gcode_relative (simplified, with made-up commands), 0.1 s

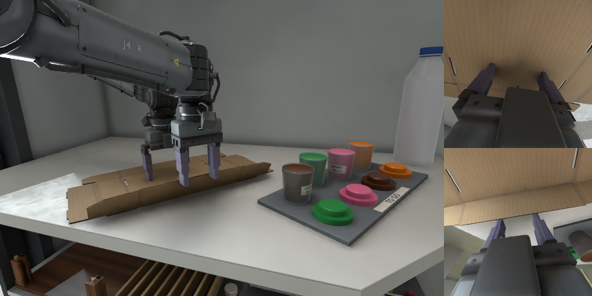R 224 -87 60, 0 -1 -100, 99 13 -1, 60. L 190 96 15, 0 0 -100, -99 -17 0, 94. Base. Camera 70 -589 265, 37 89 -27, 92 -39 -3

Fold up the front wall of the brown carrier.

T1 G91 G1 X-1.5 Y12.1 Z1.3
